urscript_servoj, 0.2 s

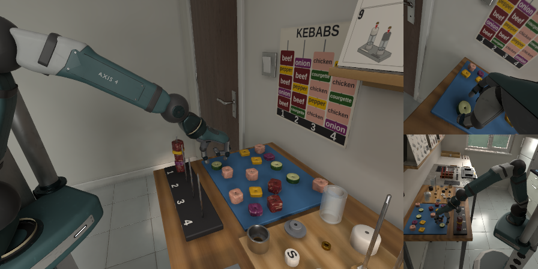R joints -49 17 109 15 15, 411 441 44, -10 12 -99, 80 61 0, 29, tips 15 17 125, 16 77 125, 6 44 74. Torso joints 584. Base. Camera 654 -104 406, -42 81 -41, 90 43 -9
servoj([-0.8567, 0.3029, 1.9100, 0.2702, 0.2577])
rq_move(179)
set_thumb([0.015, 0.017, 0.125])
set_index([0.016, 0.077, 0.125])
set_middle([0.006, 0.044, 0.074])
set_torso([0.584])
set_base([0.000, 0.000, 0.0000])

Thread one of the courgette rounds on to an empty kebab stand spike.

servoj([-0.8570, 0.3038, 1.9099, 0.2684, 0.2584])
rq_move(178)
set_thumb([0.015, 0.016, 0.125])
set_base([0.000, 0.000, 0.0005])
